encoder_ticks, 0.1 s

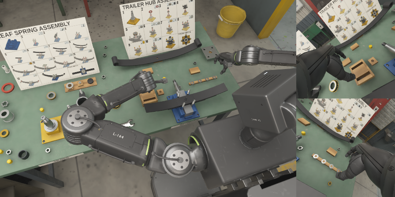R joints 102 67 -109 129 57 -59 75, 472 -208 141, -3 15 -99, 100 0 -3, 38, tips 13 5 104, 13 74 105, 6 36 62, -8 34 55, -18 33 50. L joints 106 60 -114 130 55 -60 84, 470 171 144, -3 -15 -99, -100 0 3, 38, tips 13 -5 105, 13 -74 105, 6 -36 62, -8 -34 56, -18 -33 50. Torso joints 706. Base. Camera -39 351 988, 45 -17 -88, -30 -95 3
3206,2814,804,3512,2695,1376,2898,38,13,5,104,13,74,105,6,36,62,-8,34,55,-18,33,50,3257,2730,749,3526,2672,1363,3008,38,13,-5,105,13,-74,105,6,-36,62,-8,-34,56,-18,-33,50,706,0,0,2048

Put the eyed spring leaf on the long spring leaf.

3180,2748,817,3367,2738,1447,2838,38,13,5,104,13,74,105,6,37,62,-8,34,55,-18,33,50,3236,2723,755,3404,2715,1443,2912,38,13,-5,105,12,-73,105,6,-36,62,-8,-34,56,-17,-33,50,706,0,0,2048
